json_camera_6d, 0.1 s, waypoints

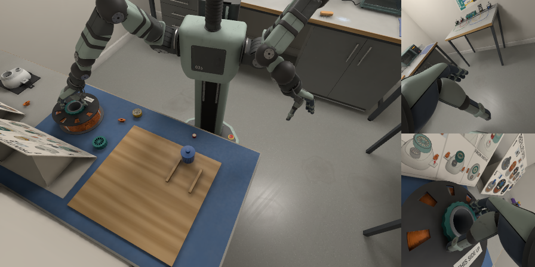R -561 -123 966, -2 57 82, -99 12 -11, 81, tips 12 -8 104, 18 91 104, 3 87 105, -11 83 102. L 360 -69 780, 8 78 63, -93 28 -22, 81, tips 13 10 103, 18 -89 104, 3 -89 105, -11 -90 102. Base. Camera 1631, 2 -57 -82
{"right": {"position": [-0.561, -0.123, 0.966], "rotation": [0.155, 0.814, -0.560, -0.988, 0.116, -0.105], "gripper": 0.081, "thumb": [0.012, -0.008, 0.104], "index": [0.018, 0.091, 0.104], "middle": [0.003, 0.087, 0.105], "ring": [-0.011, 0.083, 0.102]}, "left": {"position": [0.360, -0.069, 0.780], "rotation": [0.346, 0.566, -0.748, -0.934, 0.279, -0.221], "gripper": 0.081, "thumb": [0.013, 0.010, 0.103], "index": [0.018, -0.089, 0.104], "middle": [0.003, -0.089, 0.105], "ring": [-0.011, -0.090, 0.102]}, "base": [0.000, 0.000, 0.000]}

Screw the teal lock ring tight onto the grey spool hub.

{"right": {"position": [-0.561, -0.122, 0.968], "rotation": [0.152, 0.813, -0.562, -0.988, 0.111, -0.107], "gripper": 0.064, "thumb": [0.014, 0.036, 0.102], "index": [0.017, 0.068, 0.108], "middle": [0.003, 0.074, 0.106], "ring": [-0.011, 0.083, 0.102]}, "left": {"position": [0.359, -0.068, 0.780], "rotation": [0.347, 0.565, -0.749, -0.934, 0.279, -0.222], "gripper": 0.081, "thumb": [0.013, 0.010, 0.103], "index": [0.018, -0.089, 0.104], "middle": [0.003, -0.089, 0.105], "ring": [-0.011, -0.090, 0.102]}, "base": [0.000, 0.000, 0.000]}
